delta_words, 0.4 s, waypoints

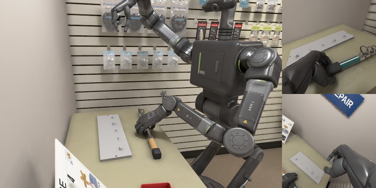R -90 -31 863, 4 100 -7, -91 1 -42, 11, tips 15 28 124, 15 65 126, 6 43 74, -10 40 66, -21 39 59. L 33 463 838, -6 91 41, 99 0 15, 51, tips 15 -14 124, 21 -80 125, 4 -80 126, -12 -84 121, -27 -81 109. Base. Camera 1285, 1 31 95, 100 -2 0

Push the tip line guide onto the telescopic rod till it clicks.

R tipaway 0t500500500i500500500m501500499r500500499l500500500 L up 3 close 1t500500500i500500500m500500500r500504501l499500500 B500500500
